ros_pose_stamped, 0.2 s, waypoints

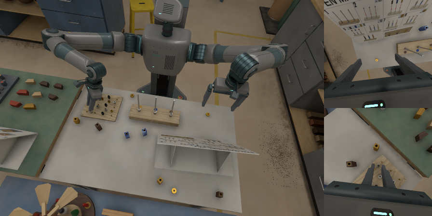R 538 -361 902, 23 -30 -92, -80 -60 0, 26. L 524 307 1087, 0 0 -100, 0 -100 0, 128. Base. Camera 996 61 1756, -52 -2 -85, -15 99 7
right_pose: {position: {x: 0.5377, y: -0.3614, z: 0.9015}, orientation: {x: 0.878, y: -0.438, z: 0.175, w: 0.085}}
right_gripper: {position: 0.0264}
left_pose: {position: {x: 0.5236, y: 0.3071, z: 1.0875}, orientation: {x: -1.000, y: 0.000, z: 0.001, w: 0.001}}
left_gripper: {position: 0.1280}
base: {forward: 0.0000, left: 0.0000, turn_left: 0.000}

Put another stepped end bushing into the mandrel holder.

right_pose: {position: {x: 0.5425, y: -0.3725, z: 0.8911}, orientation: {x: 0.870, y: -0.451, z: 0.178, w: 0.089}}
left_pose: {position: {x: 0.5235, y: 0.3075, z: 1.0874}, orientation: {x: -1.000, y: 0.000, z: 0.001, w: 0.001}}
base: {forward: 0.0001, left: 0.0000, turn_left: 0.000}
